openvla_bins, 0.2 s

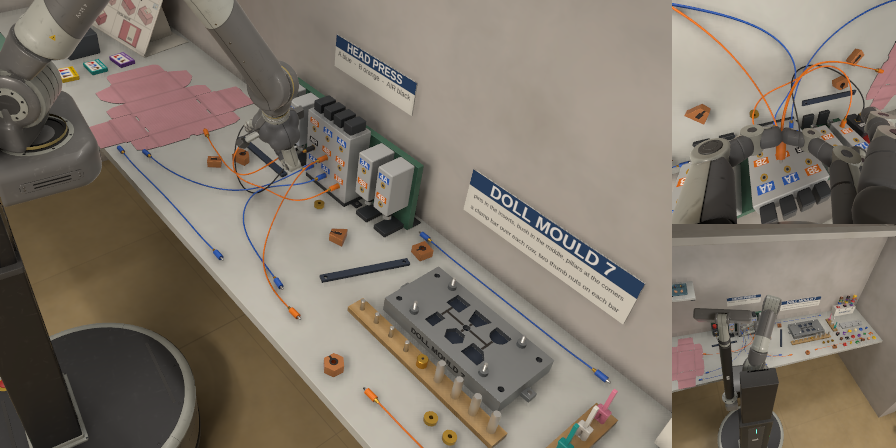R -132 -167 1570, -2 40 91, -52 -78 34, 0, tips 0 -14 159, 30 106 170, 0 6 162, -30 107 170. Base. Camera 1107, 6 -75 -66

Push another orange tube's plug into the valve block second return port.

153 153 148 128 116 122 0 128 129 128 128 128 128 128 126 127 128 128 128 128 128 128
